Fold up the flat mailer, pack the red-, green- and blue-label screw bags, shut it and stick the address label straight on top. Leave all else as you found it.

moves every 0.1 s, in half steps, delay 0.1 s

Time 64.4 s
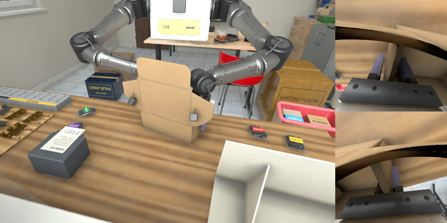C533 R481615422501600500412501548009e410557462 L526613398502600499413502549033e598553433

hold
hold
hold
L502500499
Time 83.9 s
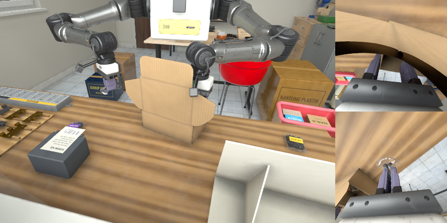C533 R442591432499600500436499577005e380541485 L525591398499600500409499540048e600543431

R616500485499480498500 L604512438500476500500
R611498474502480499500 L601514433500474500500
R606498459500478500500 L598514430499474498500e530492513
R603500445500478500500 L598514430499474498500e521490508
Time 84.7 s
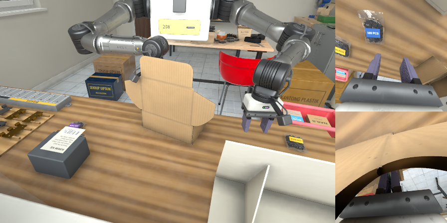C533 R489592417500600501416499554005e416546454 L569596371499600501400499504048e615542437

R522564481498494501500e534524493 L546542466498486501500
R504578494e515532504 L516550486
R496582500e508538512 L499536498
R496576500e509538511 L498514501499500498500
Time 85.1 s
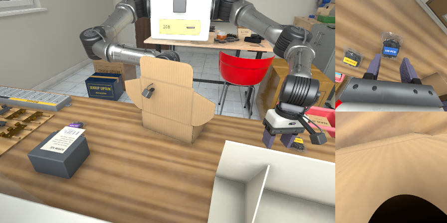C533 R496604412499600500413499549005e425551452 L580604362499600500400499493048e612545437

R499556498e508526507
R502534499 L499500498
R498514501 L497498499
hold
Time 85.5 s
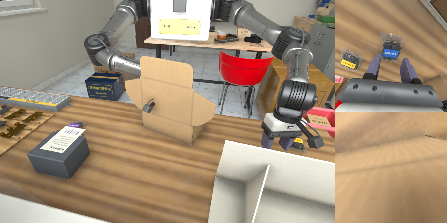C533 R496617412500600500413500550005e427557454 L580606362500600500400500493048e612546437

hold
hold
hold
hold
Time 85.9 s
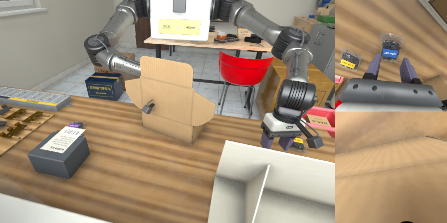C533 R495617412500600500413500550005e427557454 L580606362500600500400500493048e611546436

hold
hold
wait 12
R501500497500500500540 L501508502500500500526
R501500497500500500540 L501520502
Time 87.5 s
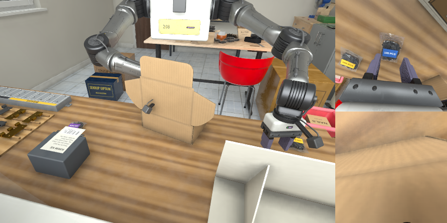C533 R495617412500600500413500550005e427557454 L580606362500600500400500493048e611546436

R500500500500500500540 L502534505
R499498503500500500540 L501544508500502500500
R498498501500500500538 L501546508
R500500500 L501540506
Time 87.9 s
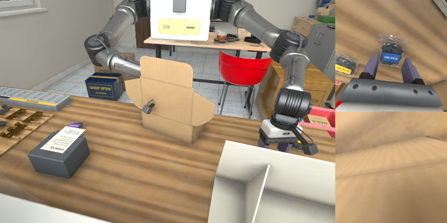C533 R495617412500600500413500550023e427557454 L580614364500600500400500494061e611549437

L502528504
L503518501
L503508501
hold
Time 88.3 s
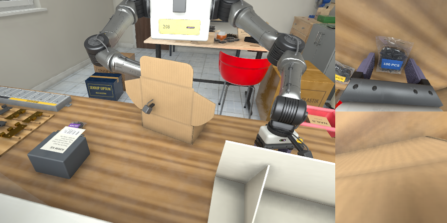C533 R495617412500600500413500550048e427557454 L581619364500600500400500494074e610552438

hold
R500478500 L500500500500502500460
R500450500 L500500500500502500460
R499418498 L499500498500500500460
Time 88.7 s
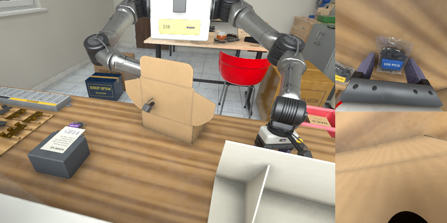C533 R495614412500600500413500550048e427557454 L581620365500600500400500495074e610552438

R497398499500496500500
R487398506495484498500e467446495
R474412516488468497500e450448505 L500500500500500500460
R456432529480444494500e423458524 L499500503500500500460
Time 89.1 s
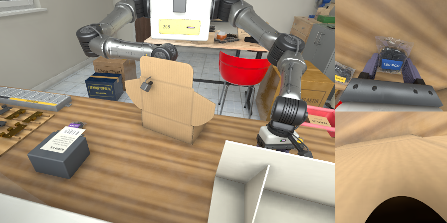C533 R494594413501600497409502542048e422547452 L581619364500600500400500495055e610552438

R443448539474426492500e405468543 L499500503500500500490e504492498
R436456544470418492500e395474558 L500500500500500500490
R437458546468414492500e395474569 L500500500500500500490
R437460546468414492500 L500502500500500500490
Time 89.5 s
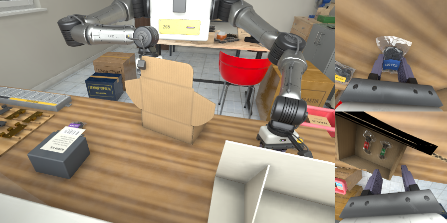C533 R482582421513597480401511487048e403539460 L581619364500600500400500495040e610551438

R436460542467416491500 L501502502500500500490
R433466521464424483500 L500500500500500500490
R432476495460434474500 L500500500500500500490
R438488469458448466500 L500500500500500500490
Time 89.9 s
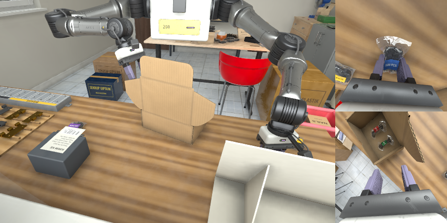C533 R467574427538587470427508432048e382536480 L581619364500600500400500495032e610551438

R443494451459462462500 L500502500500500500490
R452496451466476467500 L500502500500500500490
R464498464474486477500 L500500500500500500490
R481500478485492487500 L501500502500500500492
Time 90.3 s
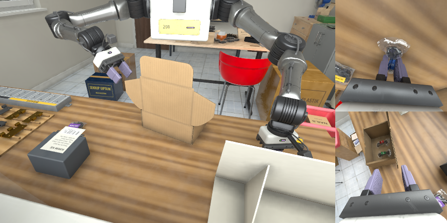C533 R456573418566565462448503415048e372540497 L581619364500600500400500495016e610551438

R494500492 L501500502500500500492
L502502499500500500495
L500500500500500500495
hold
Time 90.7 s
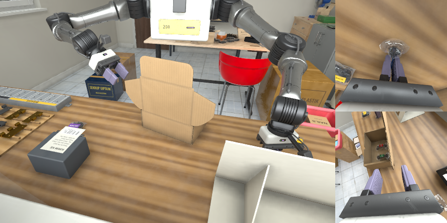C533 R454573417569560461450501413048e372541499 L581619364500600500400500495006e610551438

L500500500
hold
hold
L500484500
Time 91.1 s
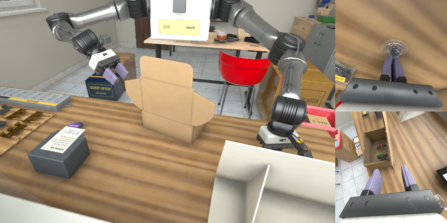C533 R454573417569561461450501413048e372541499 L581619365500600500400500495006e610551438

L500464500
L499432498
L499408498
L494398501
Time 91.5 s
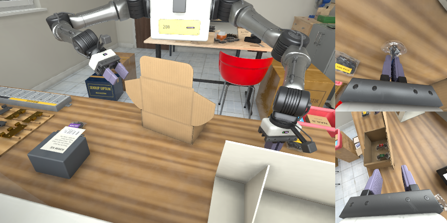C533 R454573417569561461450501413048e372541499 L581609365500600500400500495006e613548438

L481406511502504499500
L457430526502510499500e510468498
L431456537500514500500e503478497
L410480549500518500500e494494496
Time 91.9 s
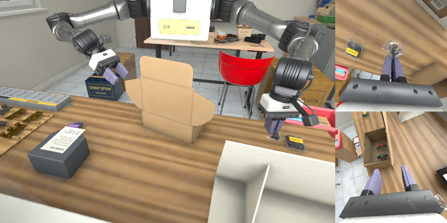C533 R455573417569561461450501413048e372541499 L574592368500600500400500500006e617540438

L397494559501522502500e483506492
L390500562501524502500e472508486
L390500562500524500500
L389498561500524500500
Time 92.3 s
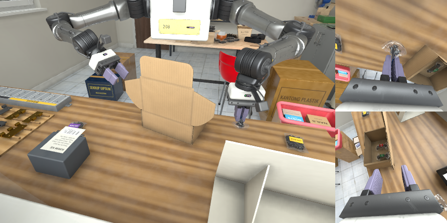C533 R455573417569561461450501413048e372541499 L552591381500600500401500516006e614540436

L391498560500524500500
L390500562502524499500
L390500562501524502500e436506478
L392500562501522502500e432504480
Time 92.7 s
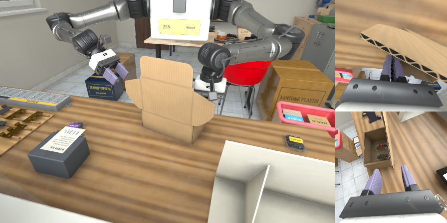C533 R455573417569561461450501413048e372541499 L528591394500600500406500533006e603543432

L395502560500522500500e425510483
L411516551500520500500e432514489
L432534539500514500500
L461558522501508502500
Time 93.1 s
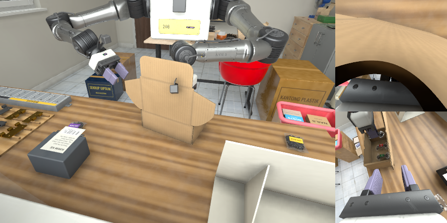C533 R454573417569561461450501413048e372541499 L507593406500600500412500547006e588545428

L486576508
L500582500
L500578500
L499558498
